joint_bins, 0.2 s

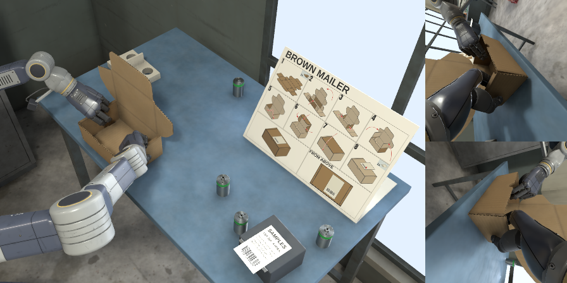R joints 34 102 -124 81 -15 13 63, 622 -101 843, 64 2 -77, -2 100 1, 3, tips 16 45 122, 23 63 123, 8 63 124, -10 44 56, -22 42 51. L joints 37 64 -69 79 77 -61 -68, 611 105 849, 50 2 -86, -3 100 0, 3, tips 17 -37 123, 23 -56 123, 6 -55 124, -10 -43 57, -22 -42 52. Torso joints 473. Base. Camera 185 -862 1864, 45 49 -75, 74 -67 0

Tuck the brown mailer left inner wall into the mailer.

128 128 128 128 128 128 128 0 128 128 128 128 128 128 128 128 128 128 128 128 128 128 128 128 128 128 128 128 128 128 0 128 127 127 128 129 127 128 129 128 128 128 128 128 128 128 128 128 128 128
